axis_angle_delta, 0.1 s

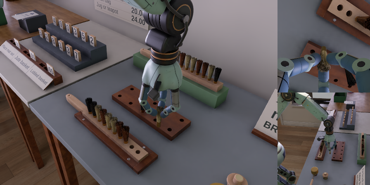R 445 -229 103, 0 0 -100, 43 90 0, 13, tips 0 -14 146, 12 7 146, -14 8 146. Base. Camera -11 -342 507, 75 28 -60, 36 -93 1

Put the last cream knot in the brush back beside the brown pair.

position: -4.5 2.9 -0.4; rotation: 0.47 0.88 0.00 0.4; gripper: 0.0; thumb: 0.0 0.6 -0.3; index: -0.7 -0.4 -0.4; middle: 0.7 -0.4 -0.3
base: 0.0 0.0 0.0
